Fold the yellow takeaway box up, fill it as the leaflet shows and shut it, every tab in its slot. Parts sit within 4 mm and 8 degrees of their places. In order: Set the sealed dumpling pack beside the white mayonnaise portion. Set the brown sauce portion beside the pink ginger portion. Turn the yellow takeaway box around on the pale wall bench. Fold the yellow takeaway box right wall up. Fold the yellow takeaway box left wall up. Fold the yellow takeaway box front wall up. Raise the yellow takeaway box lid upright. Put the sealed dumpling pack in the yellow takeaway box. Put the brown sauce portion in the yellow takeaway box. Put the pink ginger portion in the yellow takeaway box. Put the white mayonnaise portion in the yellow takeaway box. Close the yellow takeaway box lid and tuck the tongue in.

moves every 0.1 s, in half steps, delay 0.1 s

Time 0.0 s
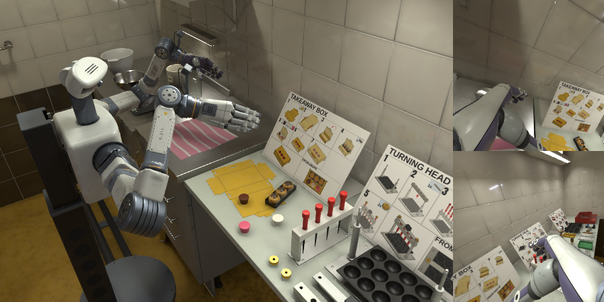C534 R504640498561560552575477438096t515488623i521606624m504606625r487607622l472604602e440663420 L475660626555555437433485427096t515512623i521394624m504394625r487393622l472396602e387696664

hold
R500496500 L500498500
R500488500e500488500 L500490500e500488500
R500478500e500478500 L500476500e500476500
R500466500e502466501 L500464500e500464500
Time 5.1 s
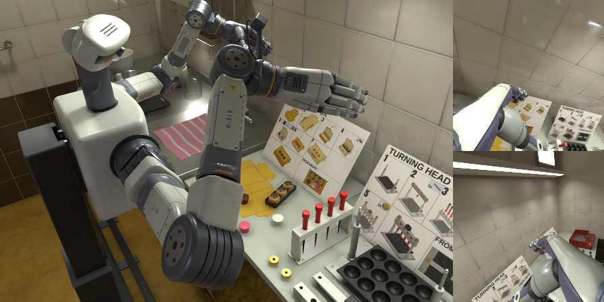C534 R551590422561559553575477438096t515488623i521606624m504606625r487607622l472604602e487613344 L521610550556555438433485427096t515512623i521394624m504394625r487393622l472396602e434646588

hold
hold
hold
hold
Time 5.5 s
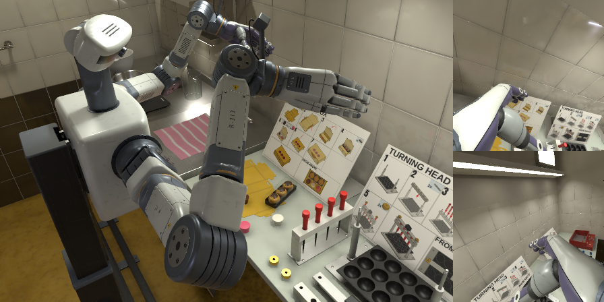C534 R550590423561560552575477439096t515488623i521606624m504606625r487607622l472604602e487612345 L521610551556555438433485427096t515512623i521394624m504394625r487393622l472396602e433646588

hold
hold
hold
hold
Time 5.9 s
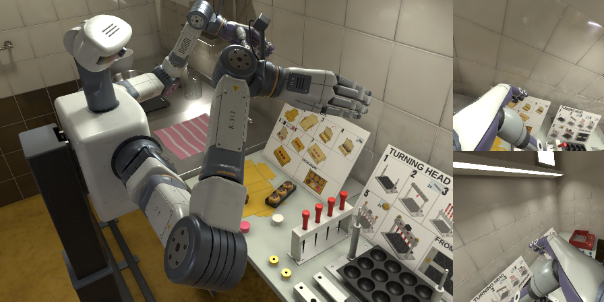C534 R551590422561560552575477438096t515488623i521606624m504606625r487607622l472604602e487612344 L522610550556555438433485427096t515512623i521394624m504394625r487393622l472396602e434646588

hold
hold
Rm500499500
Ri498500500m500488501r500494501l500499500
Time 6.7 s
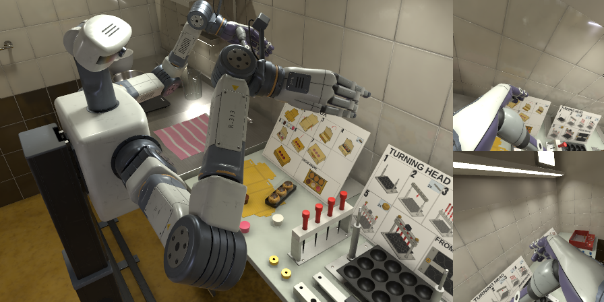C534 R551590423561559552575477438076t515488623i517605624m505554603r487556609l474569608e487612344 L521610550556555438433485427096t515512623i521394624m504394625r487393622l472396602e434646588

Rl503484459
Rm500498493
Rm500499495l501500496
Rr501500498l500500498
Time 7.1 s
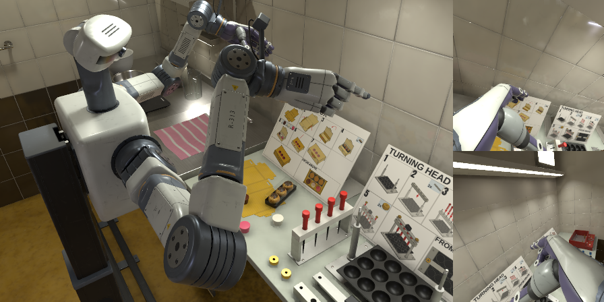C534 R551590422561560552575477438072t515488623i516605624m506544578r490540570l479539562e487612344 L521610550556555438433485427096t515512623i521394624m504394625r487393622l472396602e434646588

R503504499499498502500l500500498
R507512499497496505500r500500498
R516522499494494508500r500501497
R523530498490490511500
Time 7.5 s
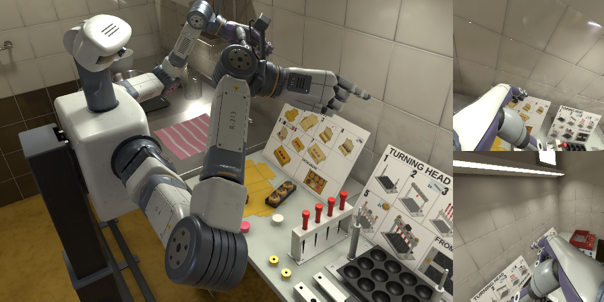C534 R551591422560561553576477440071t515488623i516605624m506543574r490540569l479539560e488613344 L521610550556555438433485427096t515512623i521394624m504394625r487393622l472396602e434646588

R528540498488486514500
R530550502487482518500
R535562506483476521500e525538508
R539572511479472523500e528540512
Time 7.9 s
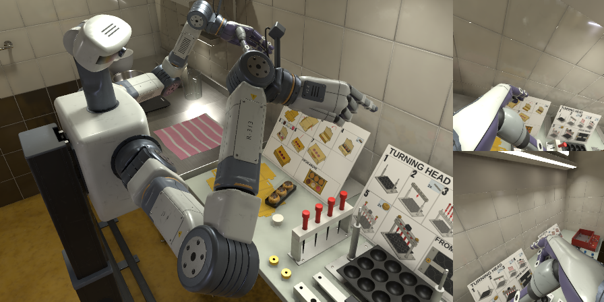C534 R556598422549570553583481448071t515488623i516605624m506543574r490540566l479539560e492620346 L521610550556555438433485427096t515512623i521394624m504394625r487393622l472396602e434646588

R540580518479466523500
R539590524478460525500e540558522
R537596534478452522500e546562530 Le500498500
R535604547476444521500
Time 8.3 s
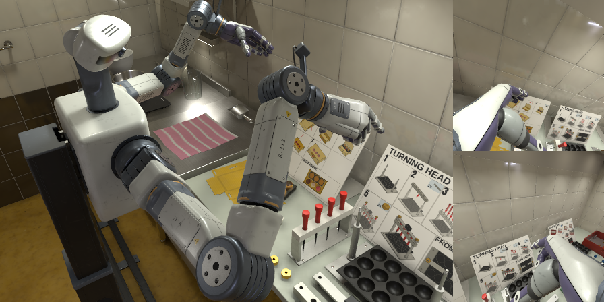C534 R563617426521584550596491475071t515488623i516605624m506543574r490540566l479539560e501632350 L521610550556555438433485427096t515512623i521394624m504394625r487393622l472396602e433646588

R528608559477438520500
R522612572478432516500
R515612581480428512500e551562559
R508614591482422509500e550558565
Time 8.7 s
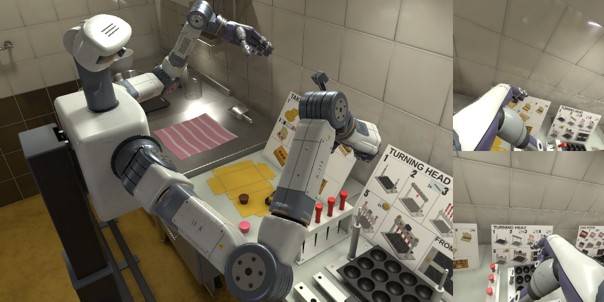C534 R567635436494591541599501512071t515488623i516605624m506543574r490540566l479539560e509642357 L521610550556555438433485427096t515512623i521394624m504394625r487393622l472396602e433646588

R499610600486418506500e550554574
R490608609488414501500e548552582
R481602614493414496500e543546584
R472600618496412494500e540542590
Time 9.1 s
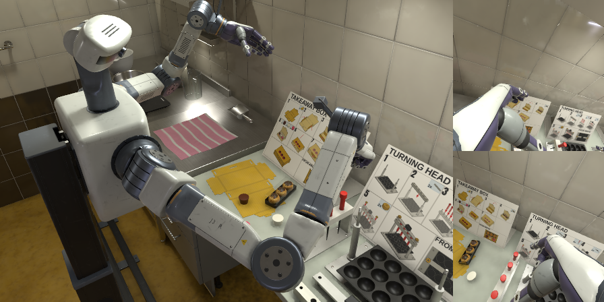C534 R565660457471594518574509567071t515488623i516605624m506543574r490540566l479539560e521655376 L521610550556555438433485427096t515512623i521394624m504394625r487393622l472396602e434646588

R465592619500412491500e535536594
R458586620501414489500e532530597
R454578618505416487500e527522597
R449572615507418486500e523518597
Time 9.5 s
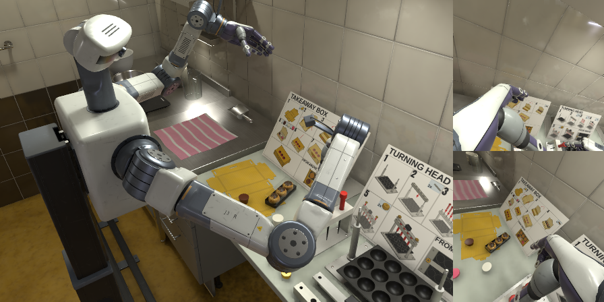C534 R559676476470595502532508595071t515488623i516605624m506543574r490540566l479539560e526660390 L521610550556555438433485427096t515512623i521394624m504394625r487393622l472396602e433646588

R445566609508422484500e518514594
R445560600510428485500e512508587
R445552591510432485500e510502583
R448544581512438486500e506500577
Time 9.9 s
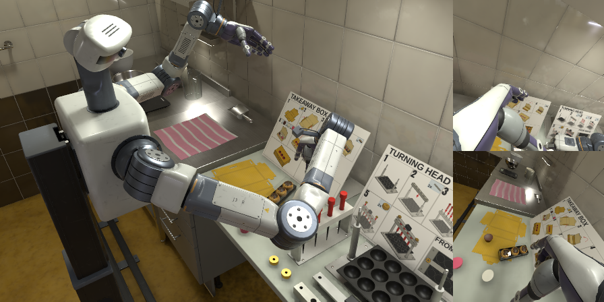C534 R548690500483598493474502596071t515488623i516605624m506543574r490540566l479539560e530663413 L521610551556555438433485427096t515512623i521394624m504394625r487393622l472396602e433646588

R450540573512442486500e502500571
R456534565511448488500e499500564
R460530556510456489500e498498557
R465524547509464491500e498496548
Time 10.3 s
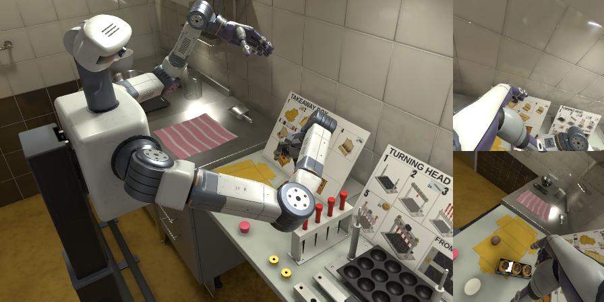C534 R539698514494600495439500580071t515488623i516605624m506543574r490540566l479539560e530663426 L521610550556555438433485427096t515512623i521394624m504394625r487393622l472396602e434646588

R470520537506470492500e496496538
R477514529505476494500e496496530
R484510519504484496500e498498521
R492506512504490497500e499498511
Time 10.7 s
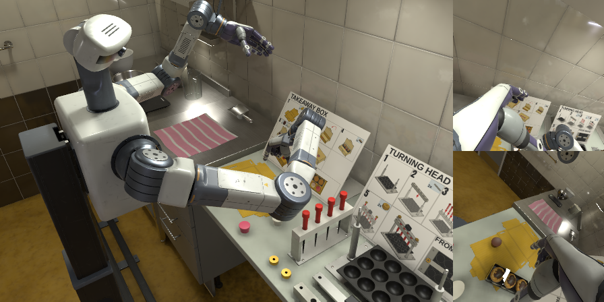C534 R534702521499600499425500566071t515488623i516605624m506543574r490540566l479539560e529662432 L521610550556555438433485427096t515512623i521394624m504394625r487393622l472396602e433646588

hold
hold
hold
R515538505t500506502i500494502
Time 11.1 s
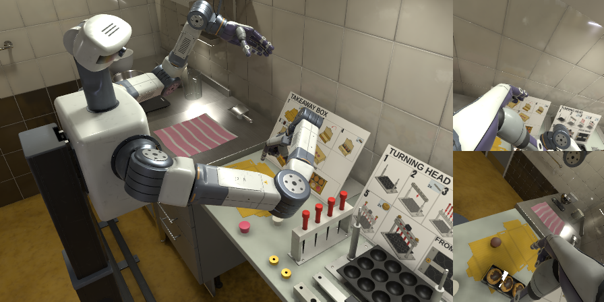C534 R533702522500600500423500564071t515488623i516605624m506543574r490540566l479539560e529662433 L521610550556555438433485427096t515512623i521394624m504394625r487393622l472396602e433646588

R531576514499502502500t500512501i500489501
R534602517i500488501
R529600514t500511500i500490500
R516566508t500509501i500491501m500500499r500500499l500500499
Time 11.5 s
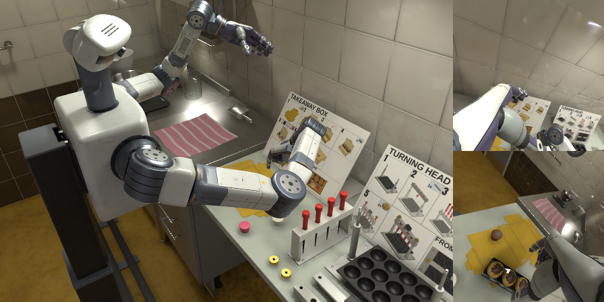C534 R538716525499600500424499565054t515499624i516593625m506543574r490540566l479539560e526667439 L521610550556555438433485427096t515512623i521394624m504394625r487393622l472396602e433646588

R506528501t500504500i500497500m500501500r499500500
Rt500511500i500489500m500500499r500500499
Rt500499499i500502499m500500501r500500501
Rl501500500
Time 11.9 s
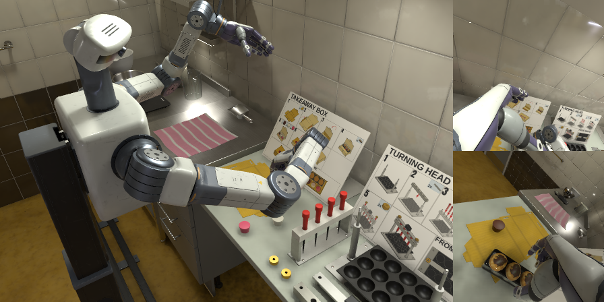C534 R539722525499600500424500565039t515509625i516584626m506543573r490540565l478539559e525668440 L521610550556555438433485427096t515512623i521394624m504394625r487393622l472396602e433646588

R498510499
R492528498
R488544496498502499500
R491546495
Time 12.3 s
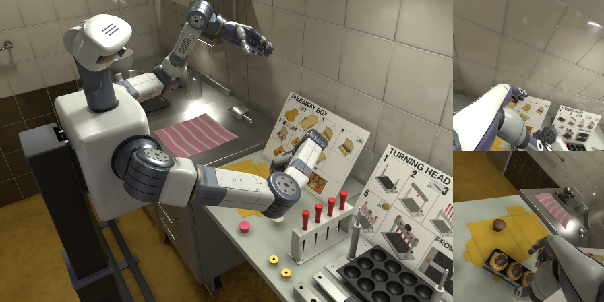C534 R539724525500600500424500565046t515505624i516589625m506543574r490540566l479539559e524669440 L521610551556555438433485427096t515512623i521394624m504394625r487393622l472396602e433646588

R495540497500502500500
R498532499
R498524499
hold
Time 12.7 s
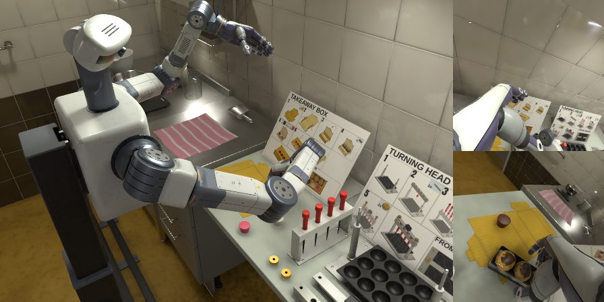C534 R538733524500600500424500565047t515505624i516589625m506543574r490540566l479539559e522673440 L521610550556555438433485427096t515512623i521394624m504394625r487393622l472396602e433646588

hold
hold
Rt500507500i500493500
Rt500513500i500487500
Rt500513500i500487500
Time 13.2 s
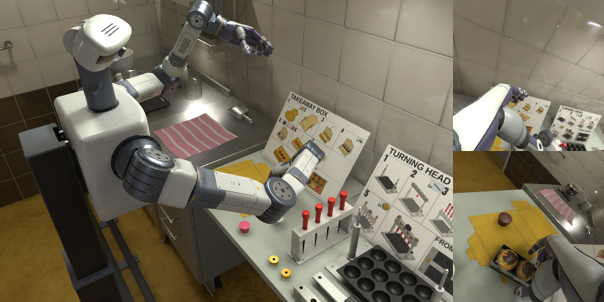C534 R538734524500600500424500565042t515508624i516586625m506543574r490540566l479539559e522673440 L521610550556555438433485427096t515512623i521394624m504394625r487393622l472396602e433646588

Rt500502500i500497500r500500499
Rt500504500i500495500m500500498r500500498l500500499
Rt500509499i500491499m500500497r500500497l500500497
R499498502t501510499i501490499r500500497
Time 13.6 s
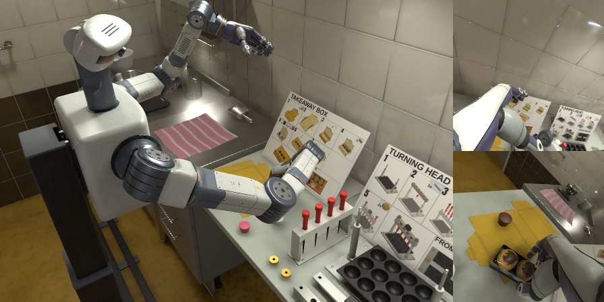C534 R538734524500600500424500565032t515514624i515578625m506543573r490540565l479539559e522673440 L521610550556555438433485427096t515512623i521394624m504394625r487393622l472396602e433646588

R499488502t501513499i501488499m500500497r500500497l501500497
R500478500m501500497r500500497e510488494
Rm501500497r500500497l501501498
R500490500i501488498m500500497r500500497l500500498
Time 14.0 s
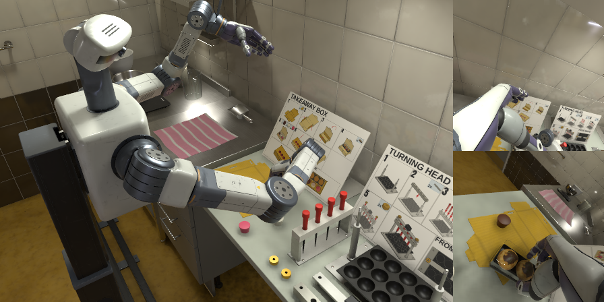C534 R538731524500600500424500565030t515516625i515578626m507543569r490540561l479539555e523672440 L521610550556555438433485427096t515512623i521394624m504394625r487393622l472396602e433646588

Rm500500497r500500497l500500498
hold
R500500500t500512498m500500497r500501498l500501498
R503496495500492500500
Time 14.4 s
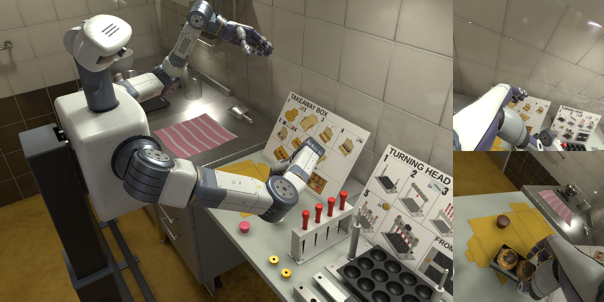C534 R538731524500600500424500565030t515515625i515577625m507543566r491540558l479540553e523672440 L521610550556555438433485427096t515512623i521394624m504394625r487393622l472396602e433646588

R507488486500480500500
R510482480500468500500m500501498r499501499l500501499
R512486481500462500500
R509492482500458500500
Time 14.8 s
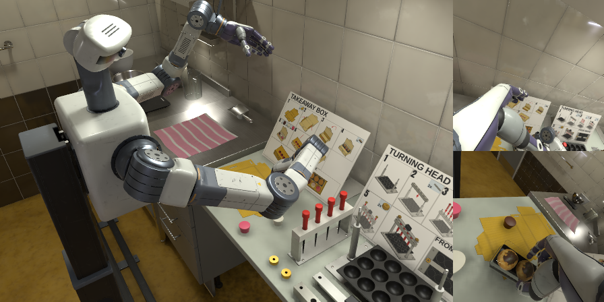C534 R539728521500600500414500551030t515515624i515577625m506544563r490541557l478541551e524669443 L521610550556555438433485427096t515512623i521394624m504394625r487393622l472396602e434646588

R509494482500458500500r500501499l500501500
R510494480499458502500
R512496477499460502500
R513496475500458500500
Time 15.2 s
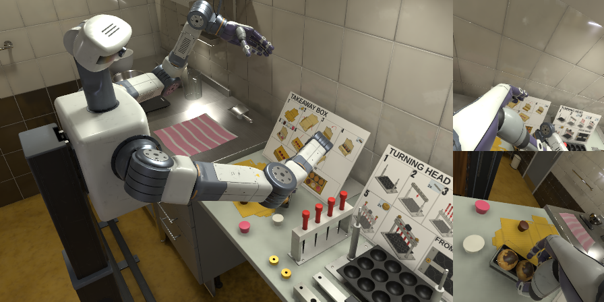C534 R541728517499600500403499524030t515515624i515577625m506544563r490542556l478542551e523665450 L521610550556555438433485427096t515512623i521394624m504394625r487393622l472396602e433646588

R513498475500458500500
R514496473498458499500
R514498473498460499500
R514498473498458499500
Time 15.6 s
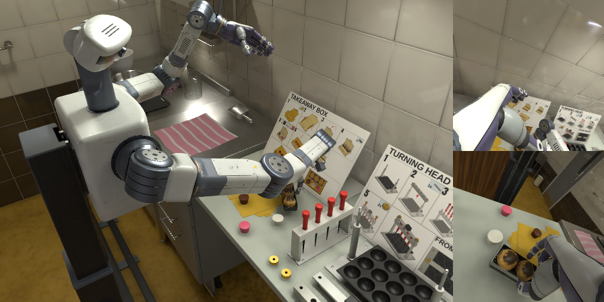C534 R544727512499600500400499497030t515515624i515577625m506544563r490542556l478542551e522662455 L521610550556555438433485427096t515512623i521394624m504394625r487393622l472396602e433646588

R514500473500458500500
R518500464500462500500
R527504446500470500500
R532510436500480500500
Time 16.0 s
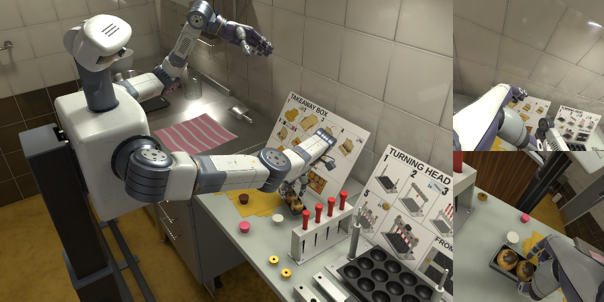C534 R548727505500600500404500472030t515515624i515577625m506544563r490542556l478542551e522661456 L521610551556555438433485427096t515512623i521394624m504394625r487393622l472396602e433646588

R532524436498490499500e516504463
R524530452
R513528475
R501520494
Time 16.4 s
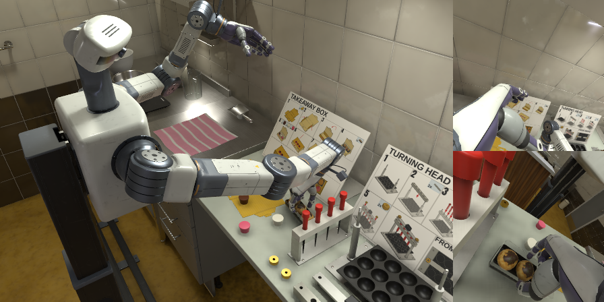C534 R553732496500600500406500467030t515515624i515577625m506544563r490542556l478542551e524662451 L521610550556555438433485427096t515512623i521394624m504394625r487393622l472396602e434646588

R497510501
R500502500500500500500
hold
hold
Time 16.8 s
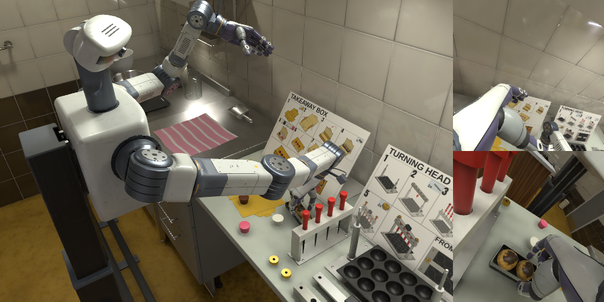C534 R553734495500600499406500467030t515515624i515577625m506544563r490542556l478542551e523663452 L521610550556555438433485427096t515512623i521394624m504394625r487393622l472396602e434646588

R500500500t501509499i501491499
Rt500503500i500497500
Rt500499500i500501500
Rt500497500i500503500
R500500500t500495500i500505500
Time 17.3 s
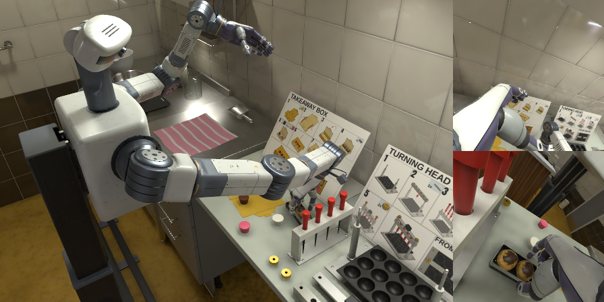C534 R553734495500600499406500467033t515513625i515579626m506544563r490542556l478542551e523663452 L521610550556555438433485427096t515512623i521394624m504394625r487393622l472396602e434646588

Rt500492500i500508500m500499505r500499502l501498502
Rt500495500i500506500m500500506r500498506l500499503
Rm500500506r500500505l501498506
R500498500m500500506r500499503l500499505
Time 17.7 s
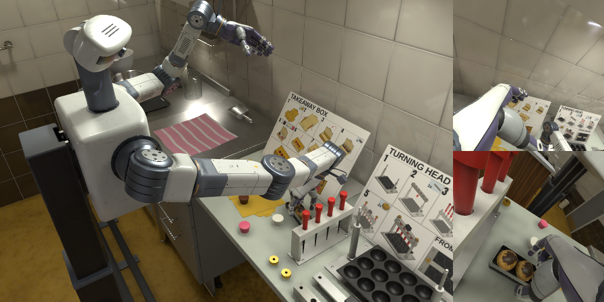C534 R553734495500600499405500467043t515507625i515586626m506544568r490541561l478540554e523663452 L521610550556555438433485427096t515512623i521394624m504394625r487393622l472396602e434646588

R500482500m500499505r500500502l500500503
R500466500m500500504r500500502l500500502
R500456500r500500502
R500460500r500500502
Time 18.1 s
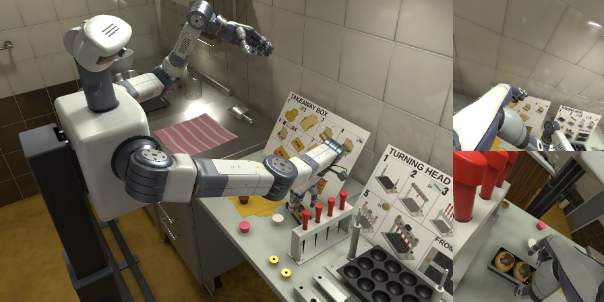C534 R553728495500600499406500467043t515507624i515586626m506544574r490541563l478540558e525661449 L521610550556555438433485427096t515512623i521394624m504394625r487393622l472396602e434646588

R500472500r500500502l500500501
Rr500500502
hold
Rl501499501
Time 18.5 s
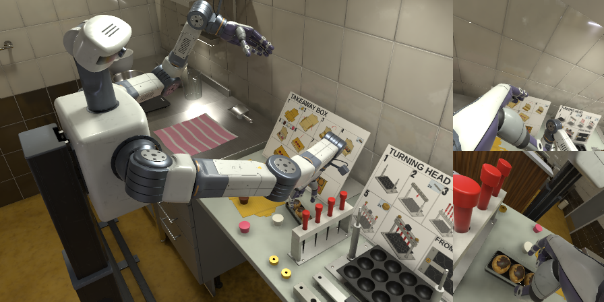C534 R553725495500600499405500467043t515507624i515586626m506544574r490541566l478540559e526660447 L521610550556555438433485427096t515512623i521394624m504394625r487393622l472396602e434646588

hold
R496500503498508499500t500503500i500497500
R488502505494522499500t501515499i501485499m500500498r500500498l500500498
R483502507492536498500t500503500i500496500m500499500r500499500l500500499
R481502506489540499500t501518498i501483498m500500498r500500498l500501498
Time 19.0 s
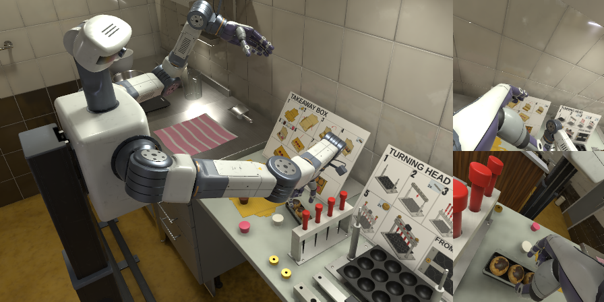C534 R551725496500600496402500480029t516516624i516577625m506544573r490540565l479539559e526661446 L521610551556555438433485427096t515512623i521394624m504394625r487393622l472396602e434646588

R481500506489540499500t499495500i499506500m500500501r500500501l500500501
R480500508489542499500i499506500m500500501
R480500508489542499500e505508473
R479502510490542502500t500496500e504506475
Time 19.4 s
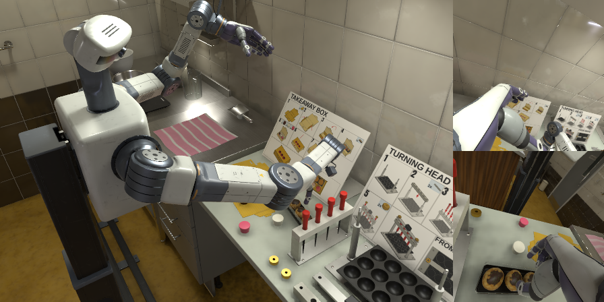C534 R548725497500599490400500504033t515513624i515581625m506543574r490540566l479539559e526663442 L521610550556555438433485427096t515512623i521394624m504394625r487393622l472396602e434646588

R480502508490540502500
R478502509489540504500
R479500507489540504500
R479500507491542504500
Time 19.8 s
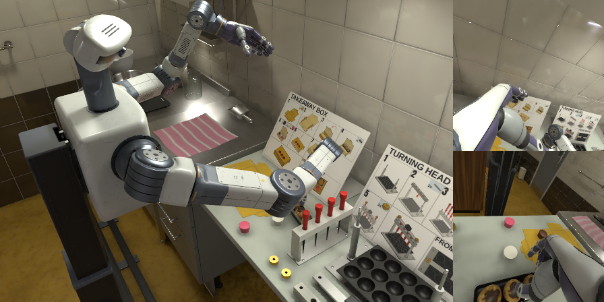C534 R543725499493598482406500534036t515511624i515582625m506543574r490540566l479539560e527666436 L521610550556555438433485427096t515512623i521394624m504394625r487393622l472396602e433646588

R480500508491542504500
R480500508491542504500
R479500507492540507500
R479500507492540507500
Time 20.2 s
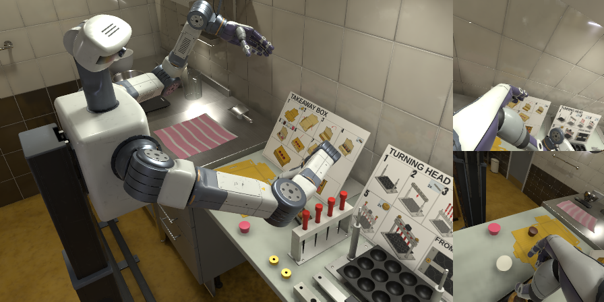C534 R538725500485597479419500559036t515511624i515582625m506543574r490540566l479539560e527669430 L521610550556555438433485427096t515512623i521394624m504394625r487393622l472396602e433646588

R479500507492540507500
R479500507492542507500
R479500507494542508500e498508459
R479500505494540508500
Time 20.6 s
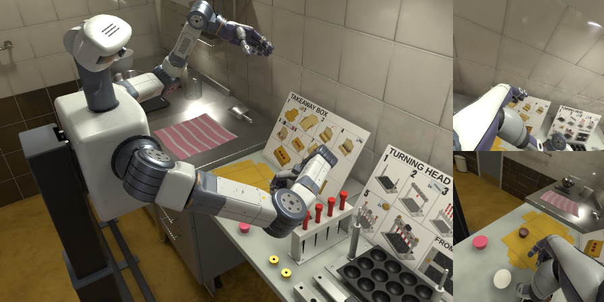C534 R534725501476595479436500577036t515511624i515582625m506543574r490540566l479539560e526671425 L521610550556555438433485427096t515512623i521394624m504394625r487393622l472396602e433646588

R479500505495540509500
R479500507495540509500
R479500505495542509500
R478500504497540510500
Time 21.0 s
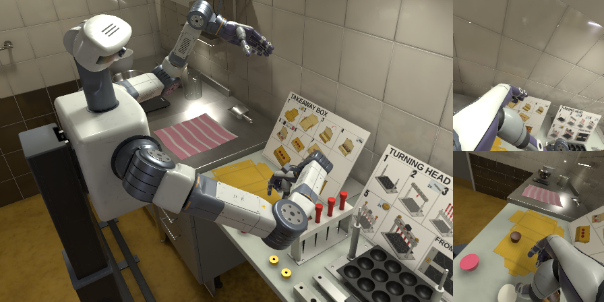C534 R530725503465592484459500591036t515511624i515582625m506543574r490540566l479539560e525673418 L521610550556555438433485427096t515512623i521394624m504394625r487393622l472396602e433646588

R479500505497542510500
R479502505499540511500
R478502504499542511500
R479502503499540511500
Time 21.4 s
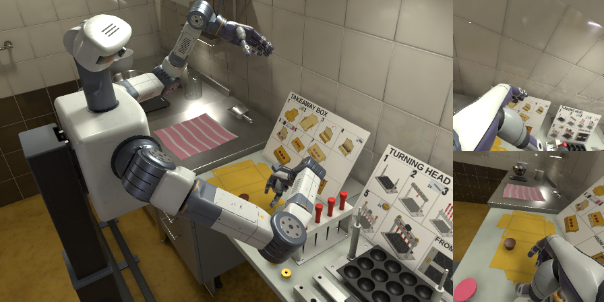C534 R525725504455589495489500599036t515511624i515582625m506543574r490540566l479539560e523676407 L521610550556555438433485427096t515512623i521394624m504394625r487393622l472396602e433646588

R479500503499540511500
R478500504501540512500e489502459
R480500504502542510500
R479502503502542510500
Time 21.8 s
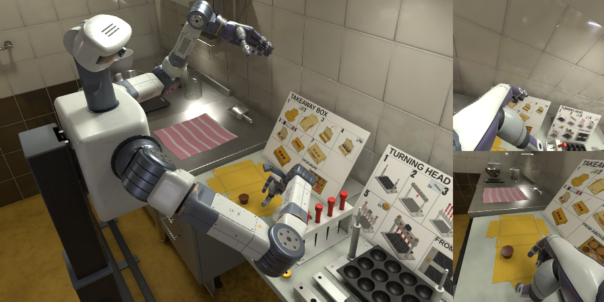C534 R521725505449586506513500599036t515511624i515582625m506543574r490540566l479539560e521677401 L521610550556555438433485427096t515512623i521394624m504394625r487393622l472396602e433646588

R479502503504540511500
R479502503504540511500
R481502502504542509500
R479502503504542509500
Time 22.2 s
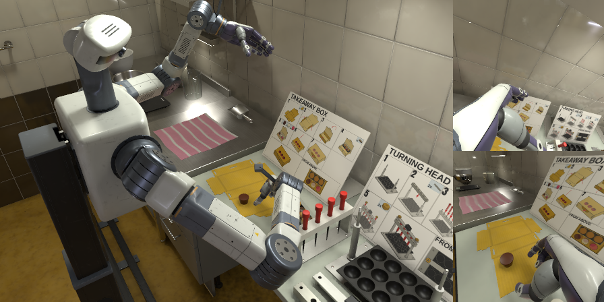C534 R517725506447582522540501592036t515511624i515582625m506543574r490540566l479539560e518677393 L521610550556555438433485427096t515512623i521394624m504394625r487393622l472396602e433646588

R479504503506542510500
R479502503506540510500
R479502501507540508500
R479502501507542508500
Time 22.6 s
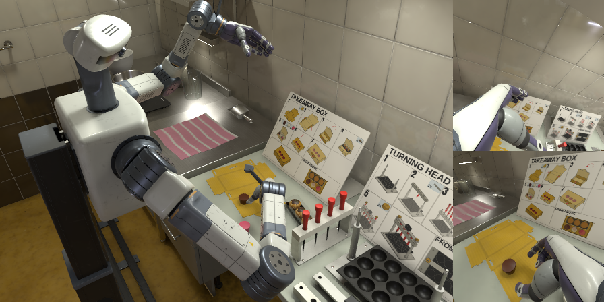C534 R513725507451578539563500578036t515511624i515582625m506543574r490540566l479539560e513680388 L521610550556555438433485427096t515512623i521394624m504394625r487393622l472396602e433646588

R480504504507542508500
R480504504508542506500
R481504502509542505500
R482504500509542505500
